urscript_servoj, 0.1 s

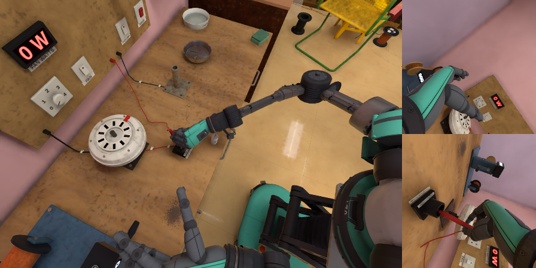R joints 75 41 -74 96 40 -23 -42, 678 -45 923, 92 1 -39, -1 100 0, 1, tips 16 35 125, 16 58 125, 7 44 66, -10 42 59, -21 41 53. L joints 41 26 -7 138 -2 -77 119, 550 217 1209, 87 -49 6, -49 -87 1, 96, tips 15 12 123, 21 -106 124, 4 -106 125, -13 -107 122, -28 -104 102. Torso joints 199. Camera 476 207 1558, 16 -42 -89, -91 -41 2
servoj([1.3118, 0.7164, -1.2875, 1.6744, 0.6949, -0.3994, -0.7410]) # right
rq_move(252) # right
set_thumb([0.016, 0.035, 0.125]) # right
set_index([0.016, 0.058, 0.125]) # right
set_middle([0.007, 0.044, 0.066]) # right
set_ring([-0.010, 0.042, 0.059]) # right
set_little([-0.021, 0.041, 0.053]) # right
servoj([0.7133, 0.4592, -0.1260, 2.4150, -0.0273, -1.3402, 2.0758]) # left
rq_move(0) # left
set_thumb([0.015, 0.012, 0.123]) # left
set_index([0.021, -0.106, 0.124]) # left
set_middle([0.004, -0.106, 0.125]) # left
set_ring([-0.013, -0.107, 0.122]) # left
set_little([-0.028, -0.104, 0.102]) # left
set_torso([0.199])

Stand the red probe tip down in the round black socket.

rq_move(255) # right
set_thumb([0.016, 0.037, 0.124]) # right
set_index([0.016, 0.056, 0.125]) # right
set_middle([0.007, 0.044, 0.067]) # right
